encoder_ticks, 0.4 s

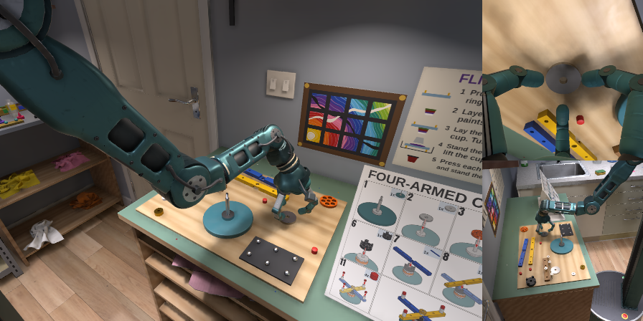R joints -10 26 70 -34 -75 -120, 567 22 37, 0 0 -100, -67 74 0, 52, tips 0 -34 140, 30 17 140, -30 17 140. Torso joints 752. Base. Camera 115 -361 547, 51 70 -50, 80 -59 -1
1937,2344,2845,1657,1199,688,52,0,-34,140,30,17,140,-30,17,140,752,0,0,2048

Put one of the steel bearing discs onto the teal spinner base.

1938,2344,2830,1656,1210,696,53,0,-35,140,30,17,140,-30,17,140,752,0,0,2048
